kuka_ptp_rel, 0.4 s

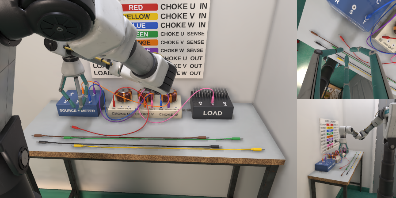R joints 39 34 -58 121 53 -105 167, 462 -98 130, 1 5 -100, -15 -99 -5, 25, tips 0 -19 200, 16 10 200, -17 10 200. Torso joints 542. Base. Camera -383 -293 616, 86 -10 -50, -14 -99 -3

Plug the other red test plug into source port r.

PTP_REL {A1 -14.56, A2 -9.84, A3 12.11, A4 -2.94, A5 -15.36, A6 -2.82, A7 3.80}
GRIP(24.6)
